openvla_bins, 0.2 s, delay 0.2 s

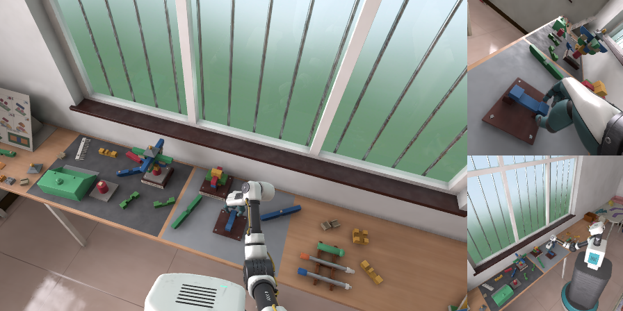R -1 255 1310, -7 67 74, -96 -26 14, 20, tips 15 22 124, 15 71 125, 6 43 71, -10 42 61, -22 40 55. Base. Camera 1228, 4 -64 -77

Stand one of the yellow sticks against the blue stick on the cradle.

129 120 117 128 128 128 52 128 128 128 128 128 128 128 128 129 128 128 129 128 128 128 128 128 128
